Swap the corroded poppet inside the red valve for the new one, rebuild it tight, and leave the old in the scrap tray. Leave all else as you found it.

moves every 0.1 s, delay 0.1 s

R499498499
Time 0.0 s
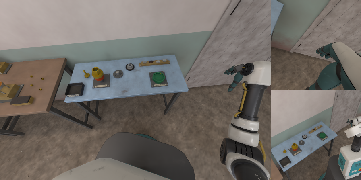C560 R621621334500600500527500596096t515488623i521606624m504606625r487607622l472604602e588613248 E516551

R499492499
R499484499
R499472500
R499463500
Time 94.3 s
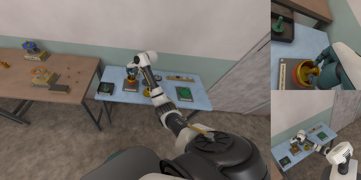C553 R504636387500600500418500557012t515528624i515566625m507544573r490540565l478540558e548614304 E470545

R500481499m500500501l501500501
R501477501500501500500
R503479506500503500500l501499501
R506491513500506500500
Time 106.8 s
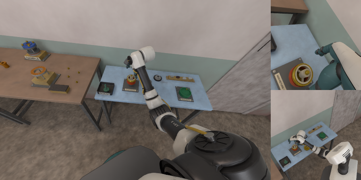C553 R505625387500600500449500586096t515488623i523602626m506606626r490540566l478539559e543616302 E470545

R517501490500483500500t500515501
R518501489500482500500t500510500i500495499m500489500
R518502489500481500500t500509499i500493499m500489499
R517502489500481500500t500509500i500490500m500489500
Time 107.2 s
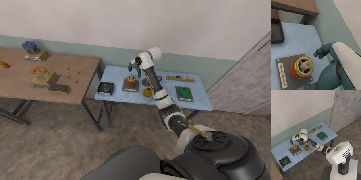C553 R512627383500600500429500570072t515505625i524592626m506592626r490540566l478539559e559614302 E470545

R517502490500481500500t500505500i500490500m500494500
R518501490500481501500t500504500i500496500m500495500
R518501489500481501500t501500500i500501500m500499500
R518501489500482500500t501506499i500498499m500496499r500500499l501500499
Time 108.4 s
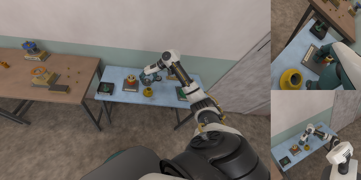C553 R535632371500600500400500495052t515513624i524580625m506581625r490540566l479539560e587598302 E470545

R510520494500490500500
R504518496
R500510498500499500500
hold
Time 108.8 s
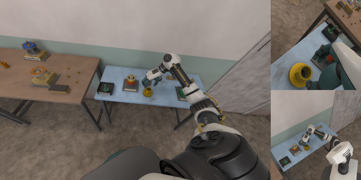C553 R538641369500600500402500483053t515513624i524580625m506581625r490540566l479539560e585600301 E470545

R500498499
hold
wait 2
R500504499500498500500
R500511499500497500500
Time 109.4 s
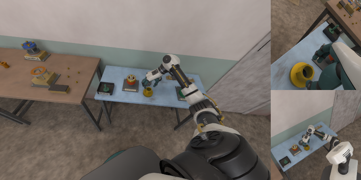C553 R538642369500600500402500481053t515513624i524580625m506581625r490540566l479539560e585600301 E470545

R499517499500497500500
R499519498500497500500
R500517498
R500512499
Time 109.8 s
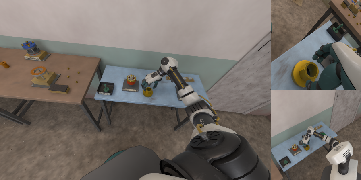C553 R538649369500600499403499477053t515513624i524580625m506581625r490540566l479539560e581604301 E470545

R500506499
hold
hold
hold
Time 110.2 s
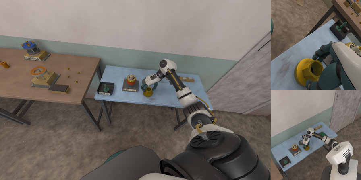C553 R538652369500600500403500477053t515513624i524580625m506581625r490540566l479539560e580605301 E470545

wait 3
R500497500
hold
R500498499
hold
Rt500506500i500495500m500495500
hold
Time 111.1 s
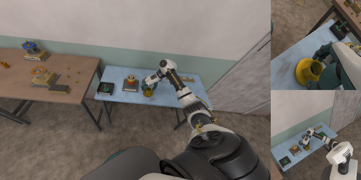C553 R538652369500600500403500477052t515513624i524580625m506581625r490540566l479539560e580605301 E470545

Ri500495500
Rt500504500i500501500m500496500
Rt500503500i500501500m500496500
Rt500503500m500501500
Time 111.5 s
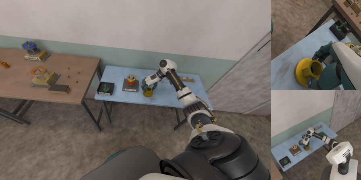C553 R538652369500600500403500477042t515520624i524577625m506576625r490540566l479539560e580605301 E470545

Rt501503500i500497500m500498500l500500499
Rt501511498i499493499m500494498r500500497l500500498
Rt502519495i499489498m500489497l501500497
Rt502520495r500500497
R500496499t501520495i499489498m499488497r500500497l501501497
R499489499r500500497
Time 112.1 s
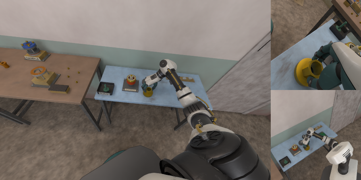C553 R539652369500600500403500477038t515522624i524575625m507575625r490540563l479539557e580605301 E470545

R499480499r500500497l500500498
R499467499m500489497r500500497l500500498
R499457499
R496453501r500501497l500501498
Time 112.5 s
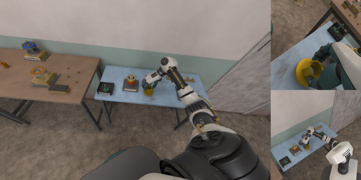C553 R538641369500600500403500477038t515521624i524575625m506574625r490540559l479540554e584600302 E470545

R492455503
R484460507
R476464512500499500500r500501499l500501498
R466471516
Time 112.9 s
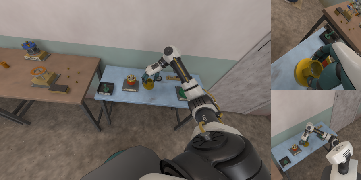C553 R532625372500600500403500477038t515521624i524575625m506574625r490541557l478541552e578598308 E470545

R458478520500498500500
R455485522r499501499
R455489521500498500500
R461492518
